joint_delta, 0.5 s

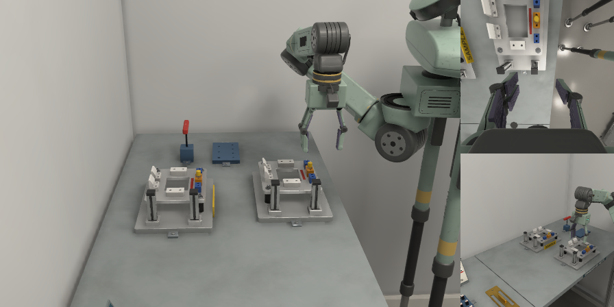R joints 32 118 -51 119 -46 104 5, 449 202 196, 0 1 -100, -99 -14 0, 70. Torso joints 568. Base. Camera 527 1350 669, 11 -91 -40, -99 -12 -1

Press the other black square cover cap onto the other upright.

R499506507489508510499500 B500500500
